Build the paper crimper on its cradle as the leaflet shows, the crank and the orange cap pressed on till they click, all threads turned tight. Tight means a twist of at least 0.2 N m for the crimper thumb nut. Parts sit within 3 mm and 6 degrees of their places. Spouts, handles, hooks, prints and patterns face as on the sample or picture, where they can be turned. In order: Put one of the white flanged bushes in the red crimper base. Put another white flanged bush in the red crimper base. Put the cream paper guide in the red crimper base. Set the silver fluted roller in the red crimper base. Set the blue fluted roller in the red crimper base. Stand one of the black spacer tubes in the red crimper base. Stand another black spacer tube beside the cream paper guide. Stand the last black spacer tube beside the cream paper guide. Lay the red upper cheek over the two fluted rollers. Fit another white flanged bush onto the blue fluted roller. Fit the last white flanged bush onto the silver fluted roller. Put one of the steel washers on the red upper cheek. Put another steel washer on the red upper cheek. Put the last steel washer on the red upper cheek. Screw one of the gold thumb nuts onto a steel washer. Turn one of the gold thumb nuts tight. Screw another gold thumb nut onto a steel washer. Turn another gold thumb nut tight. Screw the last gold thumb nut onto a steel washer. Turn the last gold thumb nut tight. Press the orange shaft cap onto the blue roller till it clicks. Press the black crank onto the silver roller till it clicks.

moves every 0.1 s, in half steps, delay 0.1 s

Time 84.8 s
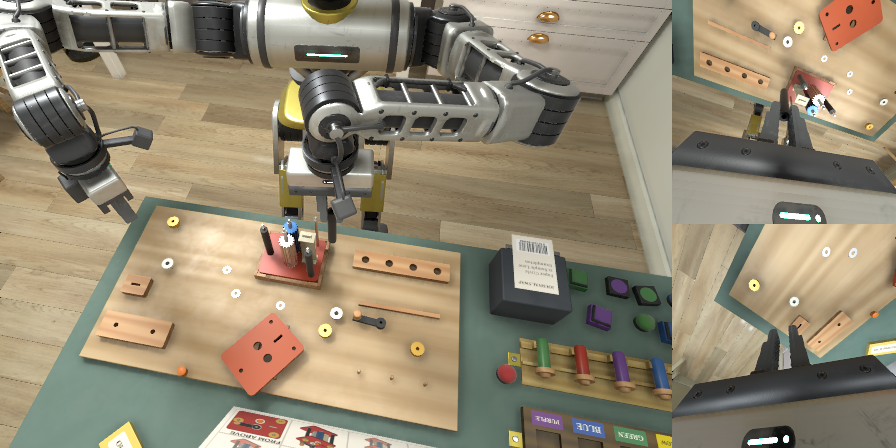C558 R413644348500600500565500424015e376595410 L499631340500600499400501506013e567593354

L475522546
L489522520
L495510505
hold
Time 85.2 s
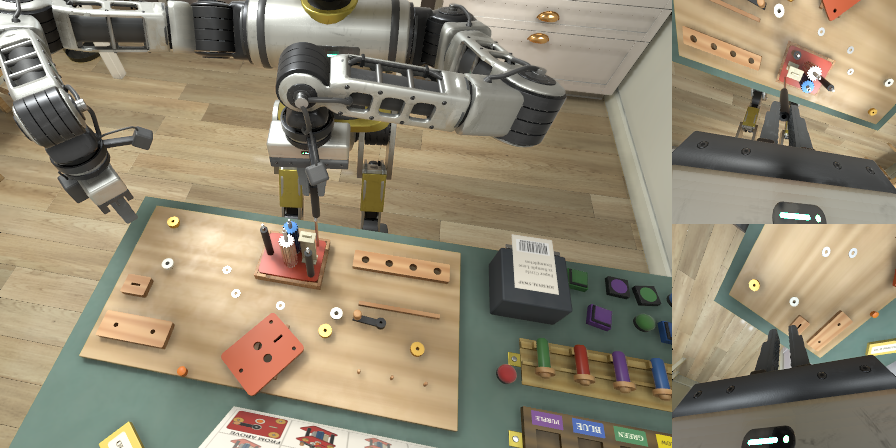C558 R413644348500600500565500424015e376595410 L493633351501600500400501507013e563593354

L500500500
hold
L499504498
L499508498
L499508498
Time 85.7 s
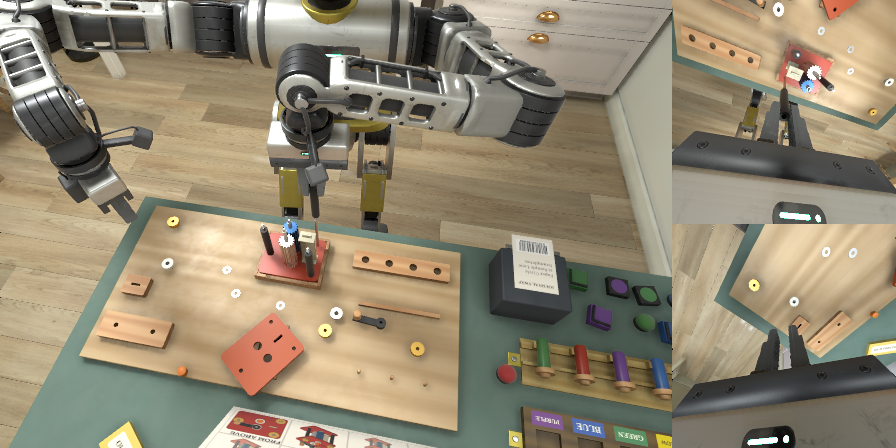C558 R413644348500600500565500424015e376595410 L493633351501600500400501507013e563593354

L500508500
L500510500
L500512500
L500512500
